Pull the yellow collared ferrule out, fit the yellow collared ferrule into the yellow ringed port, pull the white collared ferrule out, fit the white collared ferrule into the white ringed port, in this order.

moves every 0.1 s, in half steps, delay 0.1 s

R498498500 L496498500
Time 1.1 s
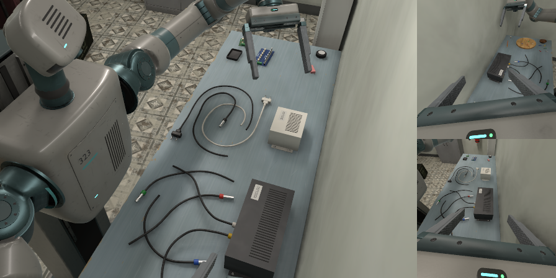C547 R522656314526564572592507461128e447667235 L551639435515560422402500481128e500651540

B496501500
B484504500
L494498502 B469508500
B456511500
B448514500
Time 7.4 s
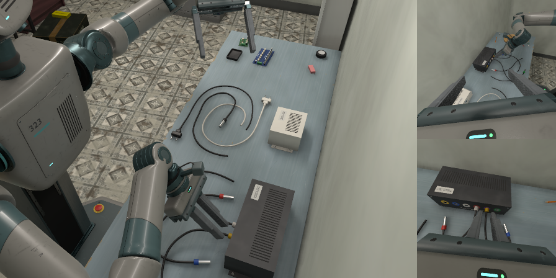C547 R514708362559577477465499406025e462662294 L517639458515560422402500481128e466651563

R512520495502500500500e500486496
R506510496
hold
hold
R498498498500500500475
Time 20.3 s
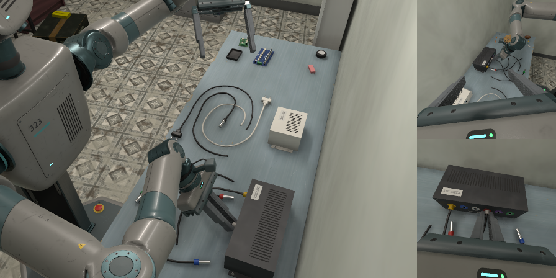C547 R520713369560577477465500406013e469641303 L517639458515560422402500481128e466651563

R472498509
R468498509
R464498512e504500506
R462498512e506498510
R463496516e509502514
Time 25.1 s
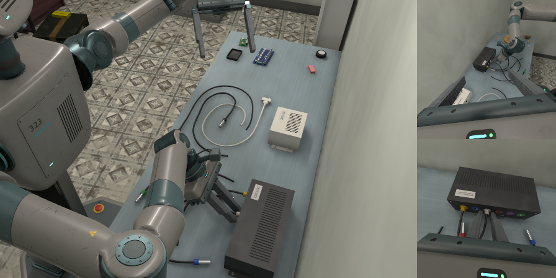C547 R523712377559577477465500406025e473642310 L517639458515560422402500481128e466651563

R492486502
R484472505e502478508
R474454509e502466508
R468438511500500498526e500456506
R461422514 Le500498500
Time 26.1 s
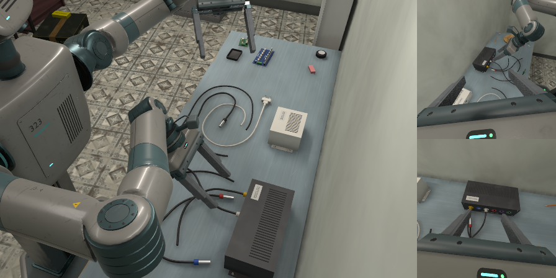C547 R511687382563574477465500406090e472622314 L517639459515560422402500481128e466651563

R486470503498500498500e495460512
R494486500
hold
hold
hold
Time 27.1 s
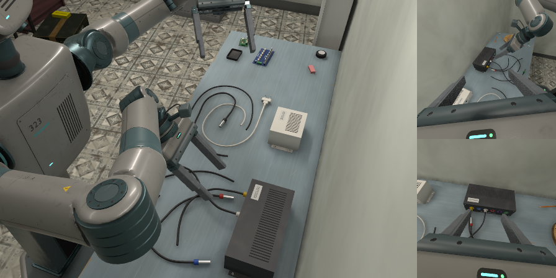C547 R509682383563573476465500406090e471613316 L517639458515560422402500481128e466651563

hold
hold
hold
hold
hold
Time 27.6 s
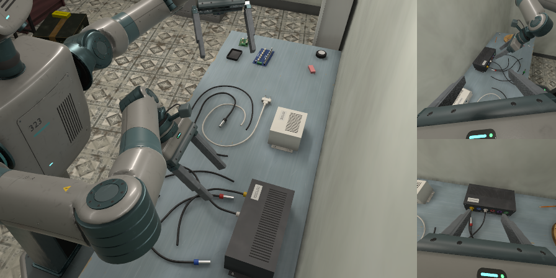C547 R509682383563573476465500406090e471613316 L517639458515560422402500481128e466651563

done
